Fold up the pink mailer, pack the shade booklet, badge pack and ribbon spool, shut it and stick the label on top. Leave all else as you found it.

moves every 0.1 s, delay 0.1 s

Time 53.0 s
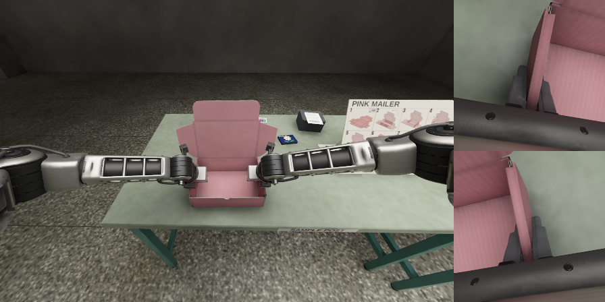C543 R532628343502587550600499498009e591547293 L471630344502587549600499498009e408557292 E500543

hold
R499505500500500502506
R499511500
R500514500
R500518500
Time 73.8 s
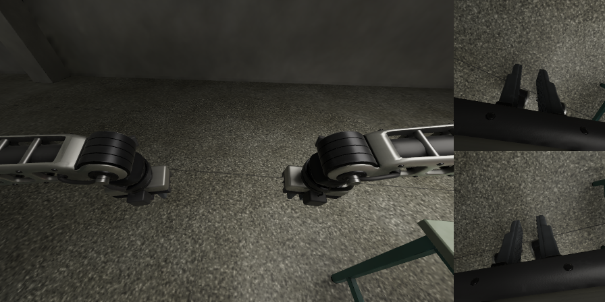C543 R547597304504596527599500484021e614529275 L455597305496596528599500513021e386539276 E500543

B522500482
L500500500 B527500478
B531499475
L501500501 B534499471
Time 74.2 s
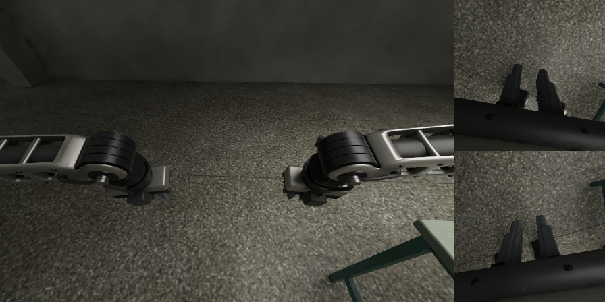C543 R547597304504596527599500484021e614529275 L455597305496596528599500513021e386539277 E500543

B538499467
B542499464
B546498461
B549498458
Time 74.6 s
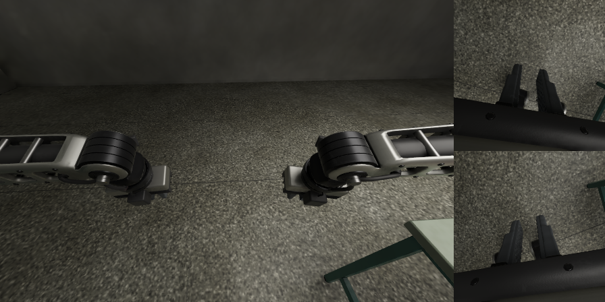C543 R547597304504596527599500484021e613529274 L455597305496596528599500513021e385539273 E500543

R501500500 B553498456
B556498453
B559497450
B561497448
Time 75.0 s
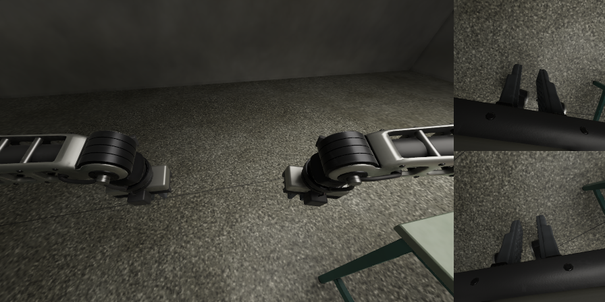C543 R547597304504596527599500484021e614529275 L455597305496596527599500513021e386539277 E500543

B564497446
B566496444
B568496442
B569496441
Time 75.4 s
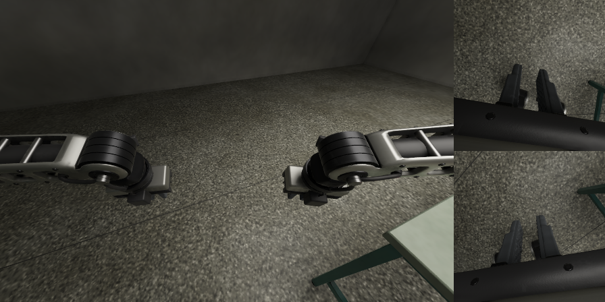C543 R547597304504596527599500484021e614529275 L455597305496596527599500513021e387539277 E500543

B571496440
B572496439
B573496438
B573496438
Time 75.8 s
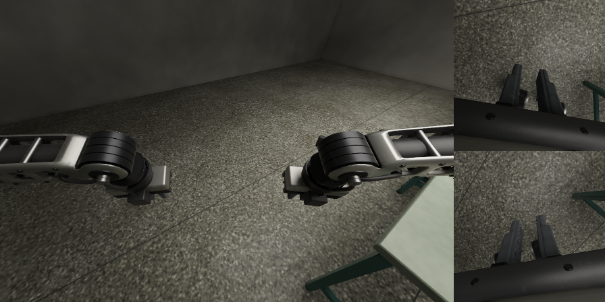C543 R547597304504596527599500484021e614529275 L455597305496596527599500513021e386539277 E500543

B574496438
B574496437
B573496437
B573496438
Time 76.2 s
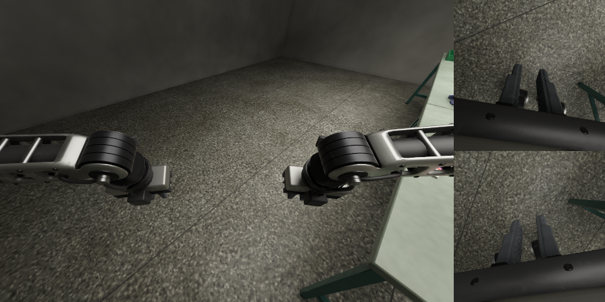C543 R547597304504596527599500484021e613529274 L455597305496596527599500513021e385539270 E500543

R501500499 B572496439
B571496440
B569496441
B568496443
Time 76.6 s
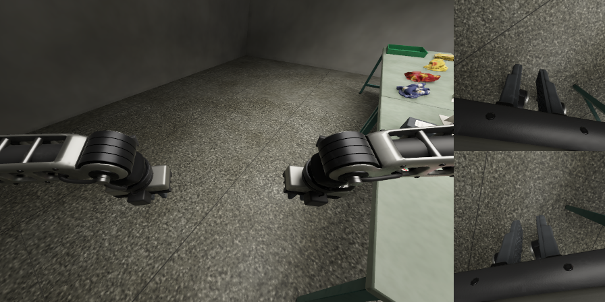C543 R547597304504596527599500484021e613529273 L455597305496596527599500513021e385539271 E500543

R500500500 B566496444
B564497446
B561497448
B558498451
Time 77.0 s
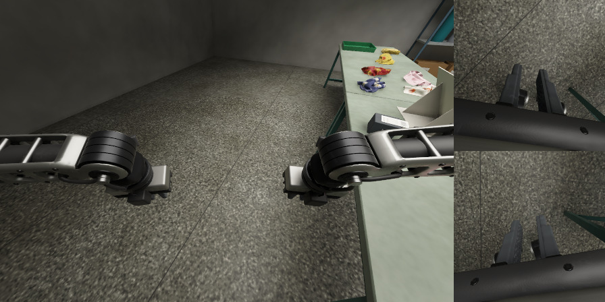C543 R547597304504596527599500485021e614529275 L455597305496596527599500513021e386539277 E500543

B555498453
B552498455
B549498458
B546498462
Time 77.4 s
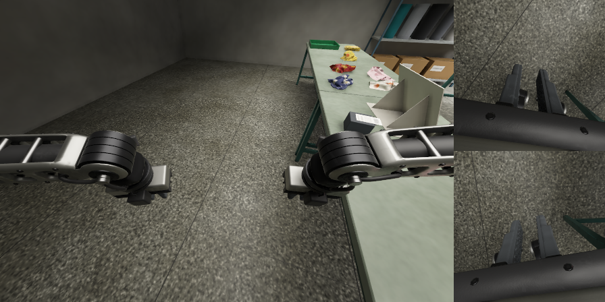C543 R547597304504596527599500484021e613529274 L455597305496596527599500513021e385539273 E500543

B542498465
B538499468
B534500471
B530500474
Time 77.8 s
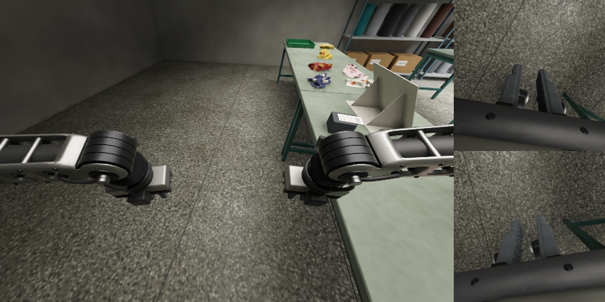C543 R547597304504596527599500485021e613529274 L455597305496596527599500513021e385539274 E500543

R499500500 B526499478
B521499482
L499500499 B516500486
B512500490
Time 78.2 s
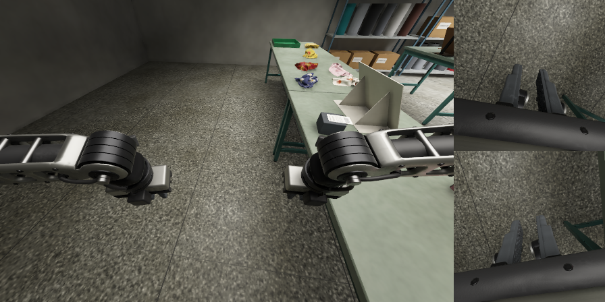C543 R547597304504596527599500484021e613529275 L455597305496596527599500513021e386539275 E500543

B508500494
hold
hold
hold
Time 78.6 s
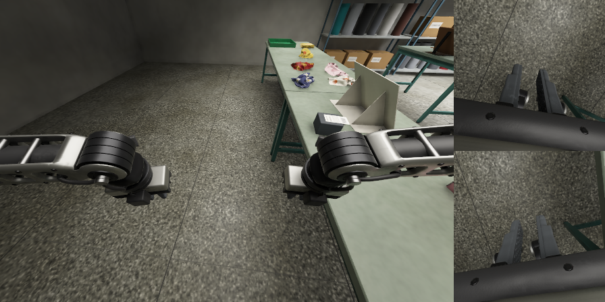C543 R547597304504596527599500484021e614529275 L454597305496596527599500513021e386539277 E500543

hold
hold
B502500498
B508500493
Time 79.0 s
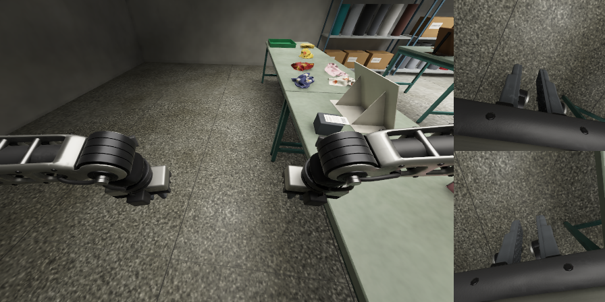C543 R547597304504596527599500484021e614529275 L455597305496596527599500513021e386539277 E500543

B517500485
B527499476
B536499467
B544499460
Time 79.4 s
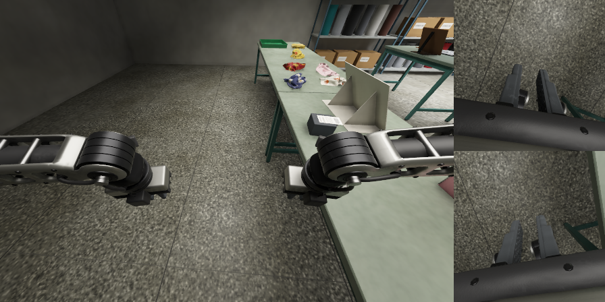C543 R547597304504596527599500484021e613529275 L455597305496596528599500513021e385539274 E500543

L501500501 B551498454
R501501500 B557497449
B562497444
R501500500 B565497441
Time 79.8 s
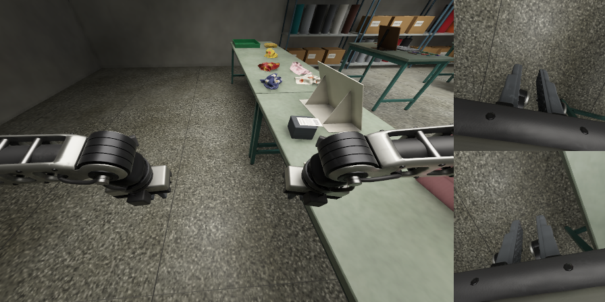C543 R547597304504596527599500484021e614529275 L455597305496596528599500513021e386539277 E500543

B567496440
B567496439
B566496440
B564496442
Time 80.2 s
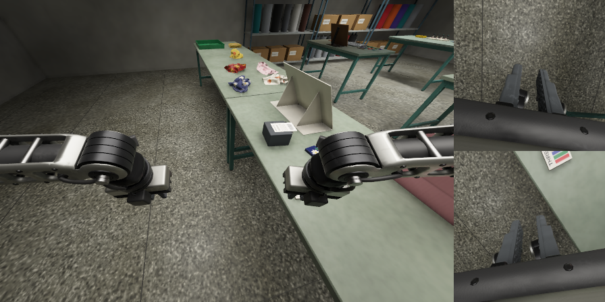C543 R547597304504596527599500484021e614529275 L455597305496596527599500513021e386539277 E500543

B561497445
B556497449
B550498454
B543498461
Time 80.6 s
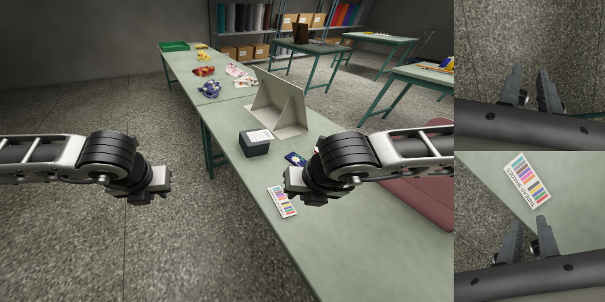C543 R547597303504596527599500485021e613529274 L455597305496596527599500513021e385539272 E500543

B535499468
B526499476
B517500484
R499500500 L499500498 B508500493
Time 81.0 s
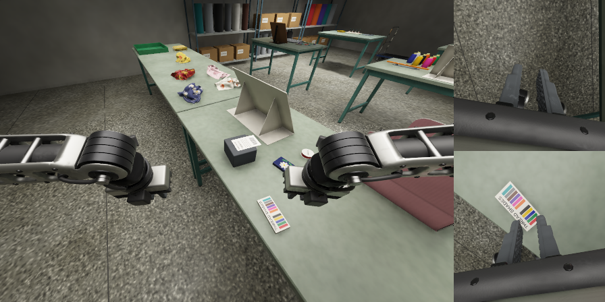C543 R547597303504596527599500485021e614529274 L455597305496596527599500513021e386539275 E500543

L499500499
hold
hold
R500500500
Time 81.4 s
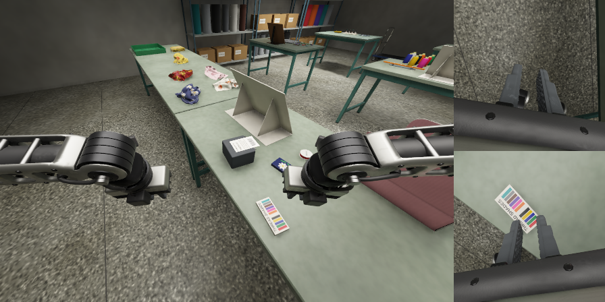C543 R547597304504596527599500484021e614529275 L455597305496596527599500513021e386539277 E500543

L500500500
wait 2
R502503509500509501540 L512503500499499500540
R504505518499519502540 L525505499498498499540
R506508525499525503540 L533507499498498499540
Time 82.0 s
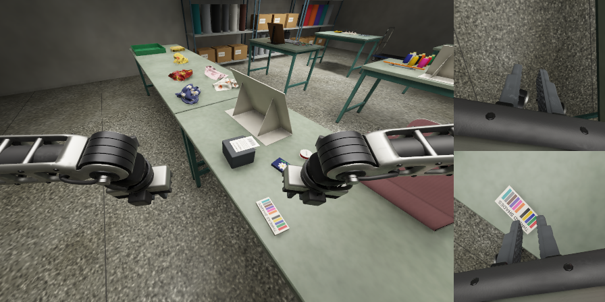C543 R547597305505596527598500479032e614529276 L457597305496596527599500513032e388539279 E500543

R506509529499530504527 L535508499497497500522
R506509531499532504500 L539509499497497499500
R507509531499532504500 L542509499497497499500
R506509530499531504500 L543509498497496499500
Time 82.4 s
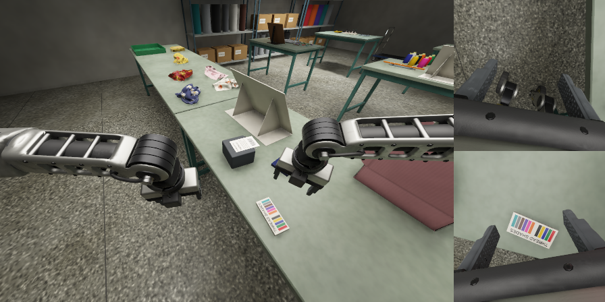C543 R550601318511597521580504440088e610532280 L472601305496597523598500517084e402543292 E500543

R506508531499531504500e486504512 L543509499497496499500
R506508531500532503500e486502513 L543509499497497499500
R506508531500532503500 L543509498497497498500
R506509530499532504500 L543509499497497498500
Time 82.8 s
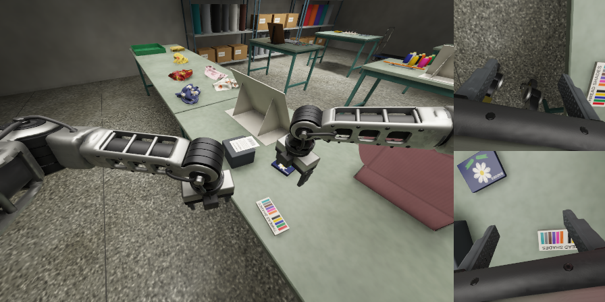C543 R553605331514598514541507409088e604534286 L491605304495598518597500523084e422548300 E500543

R505509530499532504500 L543509499497497499500
R505509530500531504500 L544509499497497499500
R505509530500531504500 L543509499497496498500
R505509531499532504500 L543509498497496498500
